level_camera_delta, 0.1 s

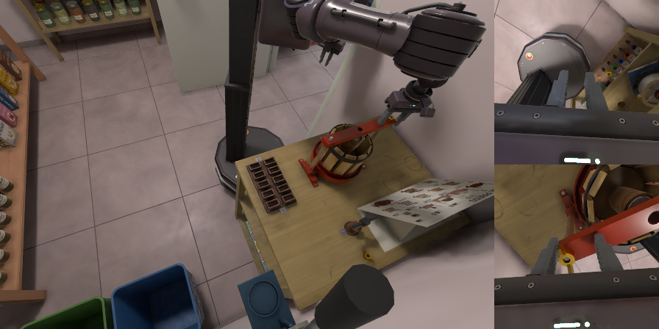R 533 591 513, 0 100 0, -100 0 -1, 48. L 432 723 998, 0 100 0, 78 0 -62, 22. Base. Camera 1618, 6 87 48, 100 -6 0

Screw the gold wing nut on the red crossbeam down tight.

R506500504500497501499 L499500499500500500500 B500500500
